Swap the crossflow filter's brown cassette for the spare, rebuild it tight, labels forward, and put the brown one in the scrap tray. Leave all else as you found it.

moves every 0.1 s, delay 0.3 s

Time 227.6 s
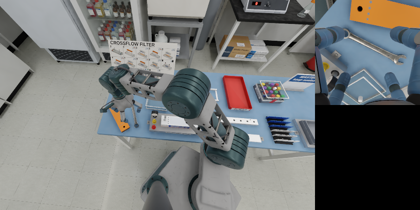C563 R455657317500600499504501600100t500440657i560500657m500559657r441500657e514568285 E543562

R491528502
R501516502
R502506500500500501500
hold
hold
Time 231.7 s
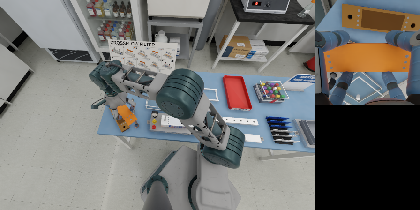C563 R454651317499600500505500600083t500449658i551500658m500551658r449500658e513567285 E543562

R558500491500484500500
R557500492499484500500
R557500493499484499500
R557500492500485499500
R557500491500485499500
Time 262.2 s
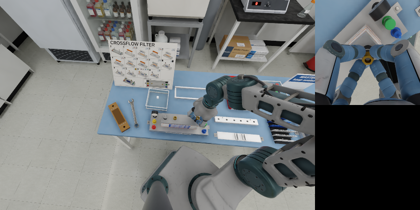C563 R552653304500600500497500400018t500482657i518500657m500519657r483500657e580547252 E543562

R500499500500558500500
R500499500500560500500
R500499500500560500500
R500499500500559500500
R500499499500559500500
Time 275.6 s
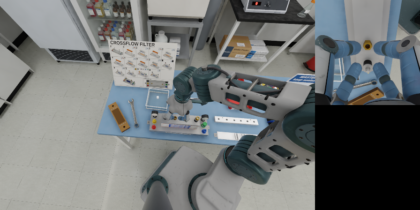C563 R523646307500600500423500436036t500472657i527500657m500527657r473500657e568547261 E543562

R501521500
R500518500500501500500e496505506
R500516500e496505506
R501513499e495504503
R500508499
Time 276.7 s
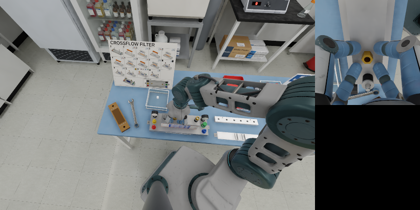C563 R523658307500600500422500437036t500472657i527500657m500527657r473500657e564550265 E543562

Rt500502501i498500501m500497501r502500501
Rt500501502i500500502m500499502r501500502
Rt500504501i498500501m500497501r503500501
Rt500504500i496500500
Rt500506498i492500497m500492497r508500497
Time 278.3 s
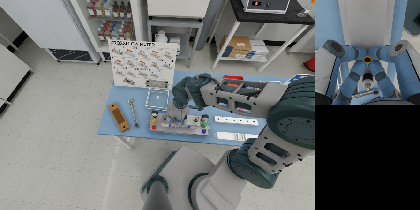C563 R523657306500600500423500437012t500484656i516500656m500515656r484500656e564550265 E543562

R485488502500461500500t500514493i478500487m500476485r523500486
R481496501500449500500
R479499502500444500500
R480501502500445500500
R484502501501456500500
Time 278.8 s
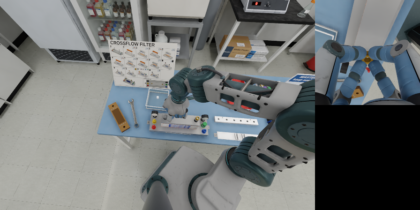C563 R519647307500600500457500410012t500484656i516500656m500515656r485500656e566548263 E543562

R489504500501469500500
R494503500500483500500
hold
hold
hold
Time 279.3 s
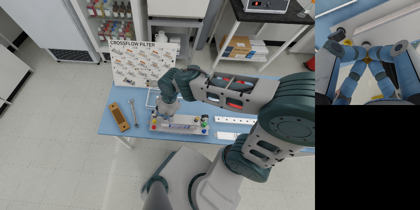C563 R510648308500600500533500406012t500484656i516500656m500515656r485500656e560549266 E543562

R500504500
R500508500
R500510499
R500508499
R500505500
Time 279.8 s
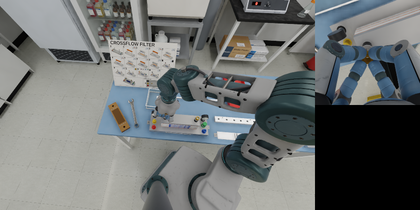C563 R510650308500600500535500406012t500484656i516500656m500515656r485500656e559550267 E543562

hold
hold
R500501499500524500500
R500501499500549500500
R500501500500559500500
R500501500500560500500
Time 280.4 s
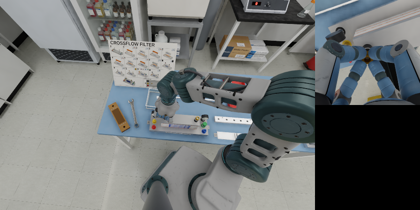C563 R510652308500600500535500406012t500484656i516500656m500515656r485500656e558550268 E543562

R500501499500560500500
R500501499500560500500
R500501500499560501500
R500501500499560501500
R500501499499560500500e501502500
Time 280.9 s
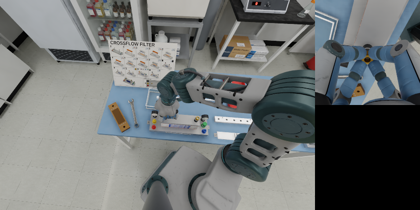C563 R510652308500600501441500419012t500484656i516500656m500515656r485500656e558550268 E543562

R500501499499560500500
R500501499500560500500
R500501499500560500500
R500501499499559500500
R500501499499559500500
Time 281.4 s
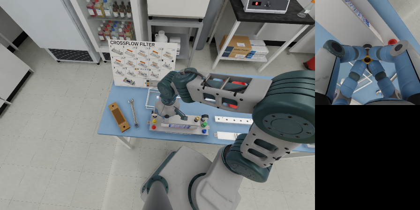C563 R510652308499600500401499515012t500484656i515500656m500515656r484500656e558550268 E543562

R500501499499559500500
R500501499500560500500
R500501499500560501500
R500501499499559501500
R500501499499559501500e502503500
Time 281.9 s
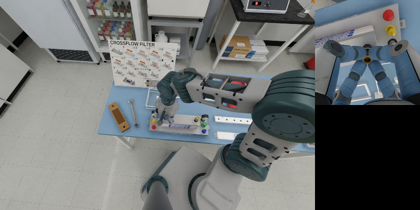C563 R510652308500600500468500595012t500484656i515500656m500515656r484500656e558550268 E543562

R500501499499560500500t500513493i477500486
R500501499500560500500
R500501499500559500500t500510495i482500490m500481489r518500490
R500501499500559500500t500503498i494500497m500493497r506500497
R500501499499555501500t500499500i501500500m500501500r499500500
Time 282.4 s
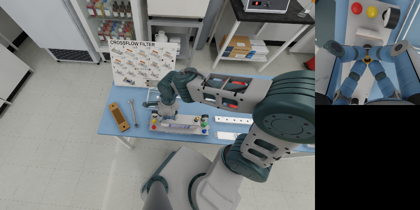C563 R510652308499600500570500572012t500484656i516500656m500515656r485500656e558550268 E543562

R500501499499535500500t500497500i503500500m500503500r497500500
R500501499500509500500t500495500i505500500m500505500r495500500
R500501500500478500500
R500500500500454500500t500498500
R500500500501443500500t500498500i502500500m500503500r497500500
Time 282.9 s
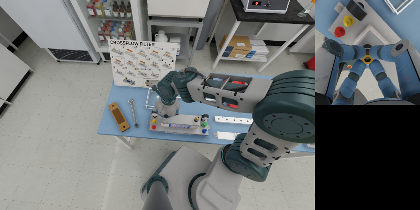C563 R510652308500600500599500485017t500482656i518500656m500517657r483500656e558550268 E543562

R500500500501441500500t500498501i502500501r497500501
R501500500500440500500t500498501i502500501m500503501
R501500500500440500500t500498501i502500501r498500501
R500500500500441500500
R500500500500441500500
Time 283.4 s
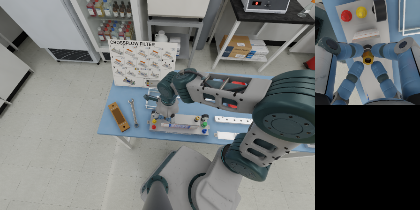C563 R510652308500600501582500557026t500478656i522500656m500522657r478500657e558550268 E543562

R500500500500441500500
R500500500501441500500
R500500500501440500500
R500500500501440499500
R500500500500441499500
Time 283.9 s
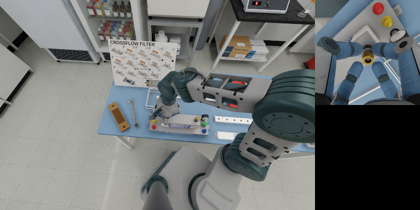C563 R510652308499600500487500599030t500476657i524500657m500524658r476500657e558550268 E543562

R499500500500441499500
R500500500500441500500
R500500500500441500500
R500500500501440500500
R500500500501440500500
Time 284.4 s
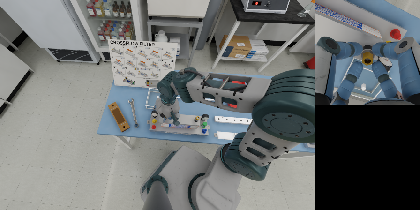C563 R510652308500600500406500534030t500476657i524500657m500524658r476500657e558550268 E543562

R500500499500441500500
R500499500500441500500
R500499500501441500500
R500500500501440500500t500505500i496500500m500495500r505500500
R500500499501440500500
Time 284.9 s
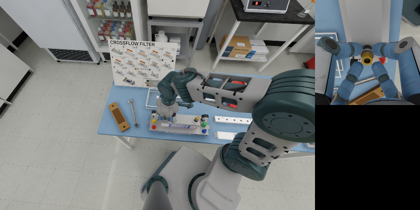C563 R510652308499600500426499433030t500476657i524500657m500524658r476500657e558549268 E543562

R500500500501445500500t500505500i496500500m500495500r505500500
R500500500500465500500t500504500i496500500m500495500r505500500
R500500500500487500500t500502499i497500499m500496499r503500499
Rt500507496i489500495m500489494r511500494
R500500500500504500500t500511494i483500491m500482490r518500490
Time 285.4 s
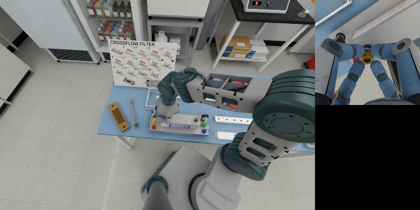C563 R510652308499600500524500403021t500480657i520500657m500520658r480500657e558549268 E543562

R500499500500524500500i484500491r516500491
R500499500500546500500m500484491
R500499500500558500500t500511495i484500491m500483491r516500491
R500499500500560500500t500512494i482500490m500481489r519500490
R500499500499560500500t500514493i480500488m500478487r521500488
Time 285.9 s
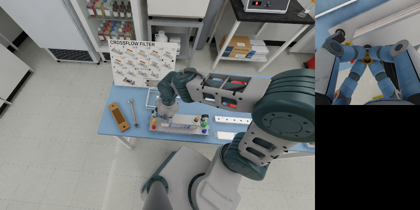C563 R510652308499600500522500402014t500483656i516500656m500516656r484500656e558549268 E543562

R501499500499559500500t500514492i478500487m500477486r522500487e502502500
R501499500500559500500r522500486
R501499499500560500500
R501499499499560500500
R501499499499559500500
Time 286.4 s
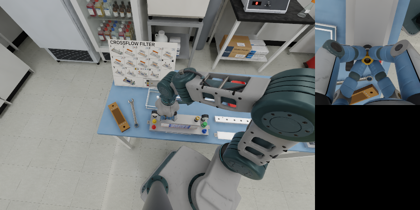C563 R510653308500600500425500434013t500484656i516500656m500515656r485500656e558550268 E543562

R501499499500559500500
R501499499500560500500
R501499499500560500500
R501499499499559501500
R501499499499559501500
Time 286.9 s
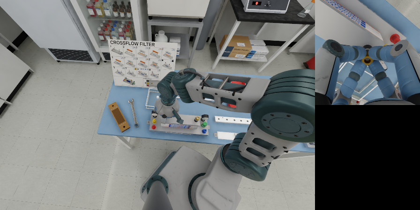C563 R510653308500600500407500536013t500484656i515500656m500515656r485500656e558550268 E543562

R500499499500559500500e502502499
R500499499500559500500
R500499499500560501500
R500499499499560501500
R500499499499559500500
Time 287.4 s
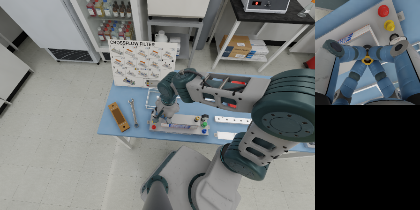C563 R510653308500600500489500599013t500484656i516500656m500515656r485500656e558550268 E543562

R500499499500559500500
R500499499500559500500t500510495i483500490m500482490r517500491
R500499499500559501500t500503498i494500497m500494497r506500497
R500499500500556501500t500499500i501500500m500501500r499500500
R500499500500536500500t500497500i503500500m500503500r497500500
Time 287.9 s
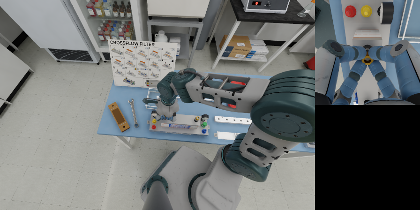C563 R510653308500600500583500555013t500484656i516500656m500515656r485500656e558550268 E543562

Rt500496500i504500500m500504500r496500500
R500499500500502500500
Rt500499500
Rt500498500i503500500m500503500r497500500
Rt500498501i503500501m500503501r496500501
